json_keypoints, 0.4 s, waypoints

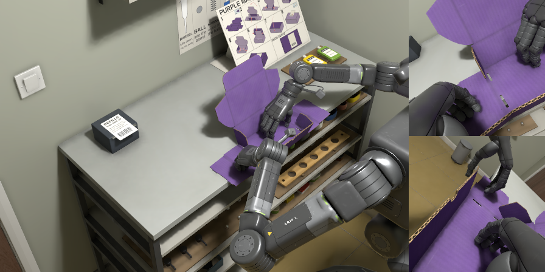R 483 -24 916, 3 1 -100, -4 100 1, 73, tips 14 1 124, 21 89 125, 4 90 125, -13 90 122, -27 91 109. L 411 167 921, 1 -22 -97, -100 -2 0, 52, tips 15 -13 124, 21 -80 125, 4 -80 125, -13 -81 121, -27 -83 109. Base. Camera -369 1063 2177, 55 -48 -68, -68 -74 -3
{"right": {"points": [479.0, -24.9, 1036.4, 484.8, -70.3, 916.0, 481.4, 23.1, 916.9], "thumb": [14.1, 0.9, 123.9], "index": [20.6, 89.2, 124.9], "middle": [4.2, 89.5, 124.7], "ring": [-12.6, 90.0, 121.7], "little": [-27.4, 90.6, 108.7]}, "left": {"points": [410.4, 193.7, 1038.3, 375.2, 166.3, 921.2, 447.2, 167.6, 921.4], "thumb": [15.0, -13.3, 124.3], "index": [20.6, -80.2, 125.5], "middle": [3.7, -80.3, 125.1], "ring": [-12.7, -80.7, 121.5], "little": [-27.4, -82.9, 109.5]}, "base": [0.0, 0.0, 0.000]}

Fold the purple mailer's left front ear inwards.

{"right": {"points": [478.8, -28.3, 1020.2, 483.2, -65.5, 899.7, 480.4, 12.7, 900.9], "thumb": [15.1, 8.1, 124.3], "index": [20.6, 87.2, 124.9], "middle": [4.3, 89.1, 124.9], "ring": [-12.6, 90.5, 121.6], "little": [-27.5, 92.3, 107.8]}, "left": {"points": [473.7, 152.5, 1037.0, 438.5, 125.0, 920.0, 510.3, 126.4, 920.1], "thumb": [15.1, -12.9, 124.4], "index": [21.1, -79.9, 125.5], "middle": [4.3, -80.0, 124.9], "ring": [-12.2, -81.2, 121.4], "little": [-27.2, -83.2, 108.7]}, "base": [0.1, 0.1, 0.000]}
